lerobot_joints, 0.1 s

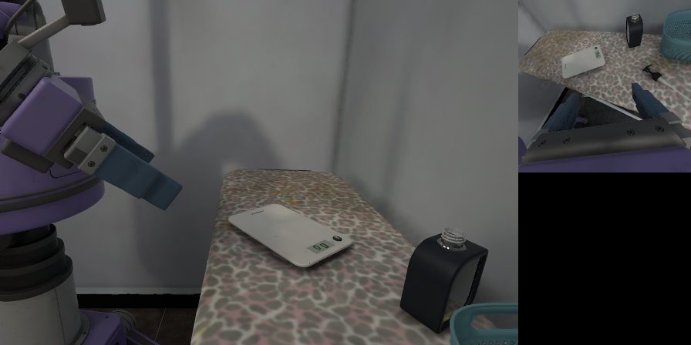R joints 46 16 22 27 23 14 47, 420 -253 944, 58 51 -64, 62 -78 -7, 94. Torso joints 129. Camera 567 -549 1044, -9 95 -29, 99 11 5
{"j1.pos": 45.8, "j2.pos": 16.2, "j3.pos": 22.3, "j4.pos": 26.9, "j5.pos": 22.6, "j6.pos": 14.4, "j7.pos": 47.4, "grip.pos": 100, "t1.pos": 128.7}

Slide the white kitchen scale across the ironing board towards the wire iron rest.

{"j1.pos": 37.5, "j2.pos": 17.1, "j3.pos": 21.7, "j4.pos": 26.1, "j5.pos": 23.9, "j6.pos": 13.8, "j7.pos": 45.9, "grip.pos": 100, "t1.pos": 128.7}
